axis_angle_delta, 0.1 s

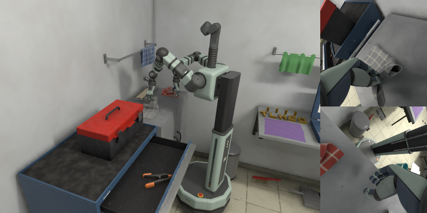R 412 -42 975, 51 26 -82, -85 0 -52, 24, tips 12 21 104, 17 58 105, 3 58 105, -11 58 102. L 467 208 1001, 10 -31 -95, 29 -90 33, 0, tips 13 -31 106, 18 -43 106, 4 -44 106, -11 -38 102. Base. Camera -623 1458 1734, 56 -71 -44, -78 -63 2

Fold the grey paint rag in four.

right rotation: -0.98 -0.05 -0.20 0.1; gripper: 2.4; thumb: 0.0 0.0 0.0; index: 0.0 0.1 -0.1; middle: 0.0 0.0 0.0; ring: 0.0 0.0 0.0
left position: -0.6 1.8 0.6; rotation: -0.95 -0.31 0.00 5.6; thumb: 0.2 -2.8 -1.2; index: -0.2 1.5 -0.6; middle: 0.0 0.8 -0.4; ring: 0.0 0.0 0.0
base: 0.0 0.0 0.0
